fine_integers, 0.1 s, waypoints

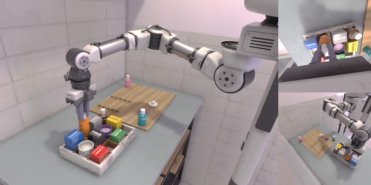R 671 319 145, 0 0 -100, 16 -99 0, 21. Base. Camera 140 711 562, 52 -74 -44, -80 -60 6
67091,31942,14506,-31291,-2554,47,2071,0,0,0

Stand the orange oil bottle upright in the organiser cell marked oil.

67107,31817,12708,-31295,-2632,89,0,13,-36,3
